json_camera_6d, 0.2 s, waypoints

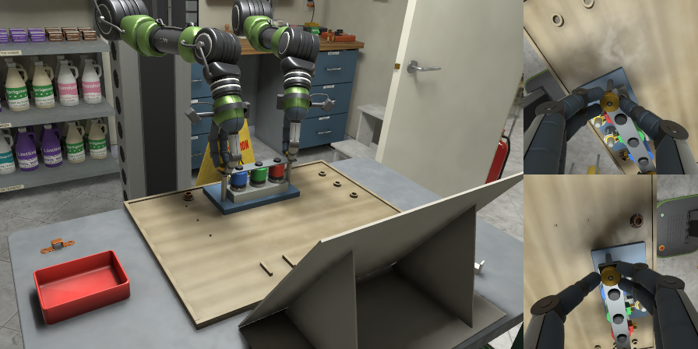R -79 -24 927, -9 86 50, -45 -48 75, 19, tips 0 -21 145, 12 15 146, -12 16 147. L 68 -54 1010, -6 89 46, 0 46 -89, 19, tips 0 19 146, 12 -17 147, -12 -17 147. Base. Camera 523, 7 -89 -45
{"right": {"position": [-0.079, -0.024, 0.927], "rotation": [-0.887, 0.154, -0.436, -0.453, -0.481, 0.751], "gripper": 0.019, "thumb": [0.000, -0.021, 0.145], "index": [0.012, 0.015, 0.146], "middle": [-0.012, 0.016, 0.147]}, "left": {"position": [0.068, -0.054, 1.010], "rotation": [0.998, 0.054, 0.030, 0.001, 0.460, -0.888], "gripper": 0.019, "thumb": [0.000, 0.019, 0.146], "index": [0.012, -0.017, 0.147], "middle": [-0.012, -0.017, 0.147]}, "base": [0.000, 0.000, 0.000]}

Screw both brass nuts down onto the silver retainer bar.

{"right": {"position": [-0.079, -0.023, 0.926], "rotation": [-0.938, -0.212, 0.275, 0.344, -0.458, 0.819], "gripper": 0.000, "thumb": [0.000, 0.000, 0.138], "index": [0.012, 0.005, 0.142], "middle": [-0.012, 0.003, 0.142]}, "left": {"position": [0.068, -0.053, 1.010], "rotation": [0.624, 0.391, -0.676, -0.779, 0.243, -0.578], "gripper": 0.001, "thumb": [0.000, 0.007, 0.141], "index": [0.012, -0.008, 0.143], "middle": [-0.012, -0.006, 0.144]}, "base": [0.000, 0.000, 0.000]}
